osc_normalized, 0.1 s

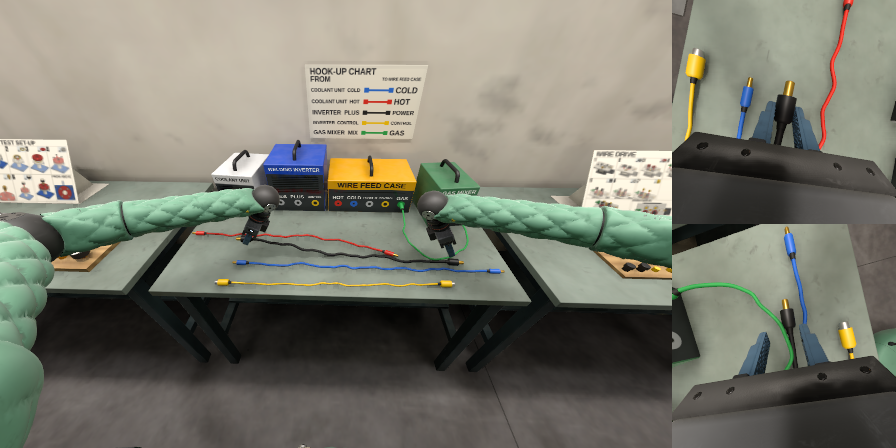R 723 -364 881, 0 -50 -86, -100 0 -1, 42. L 743 362 872, -1 50 -87, 100 1 0, 25. Base. Head 3 40. Camera 149 3 1471, 76 4 -65, 5 -100 0

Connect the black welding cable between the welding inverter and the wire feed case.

[0.006, 0.130, 0.023, 0.006, 0.000, -0.004, 0.23, 0.006, 0.125, 0.064, 0.000, 0.000, 0.000, 1.00, 0.000, 0.000, 0.000, 0.000, 0.000]
